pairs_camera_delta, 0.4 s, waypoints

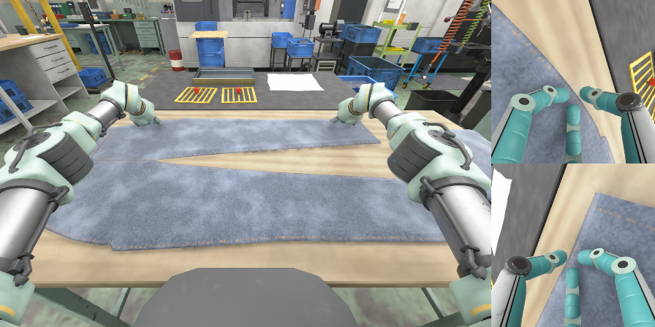R 388 -186 806, 9 2 100, -8 100 -1, 17, tips 0 -17 146, 14 7 145, -14 7 146. L -386 -179 798, -15 5 99, -14 -99 3, 16, tips 0 18 146, 13 -7 145, -13 -7 145. Base. Head 0 40. Camera 401, 0 -76 -65

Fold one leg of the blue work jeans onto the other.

R: position x=+0 y=+2 z=+3 rotation rx=-0.1 ry=+0.0 rz=+0.0 grip=-12 thumb thumb_x=+0 thumb_y=+7 thumb_z=-3 index index_x=-7 index_y=-3 index_z=-3 middle middle_x=+7 middle_y=-4 middle_z=-3 | L: position x=+0 y=+2 z=+2 rotation rx=-0.1 ry=+0.0 rz=+0.0 grip=-12 thumb thumb_x=+0 thumb_y=-7 thumb_z=-2 index index_x=-7 index_y=+4 index_z=-3 middle middle_x=+7 middle_y=+4 middle_z=-3 | base forward=+0 left=+0 turn_left=+0.0 | head pan=+0.0 tilt=+0.2
